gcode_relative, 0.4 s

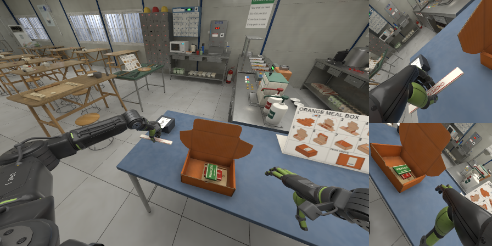R 378 -246 159, -1 0 -100, 94 35 -1, 96, tips 15 -36 106, 21 130 107, 4 130 108, -13 131 104, -31 125 83. L 541 325 135, 0 0 -100, -100 10 0, 20, tips 14 -25 125, 22 -61 126, 4 -60 125, -13 -58 122, -27 -56 109. Base. Camera 105 26 627, 76 23 -61, 29 -96 0

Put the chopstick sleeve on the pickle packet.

T1 G91 G1 X0.2 Y-0.4 Z-0.2
T2 G91 G1 X-46.3 Y-61.5 Z-3.8 A0.0 B-0.2 C-7.0 S5.5
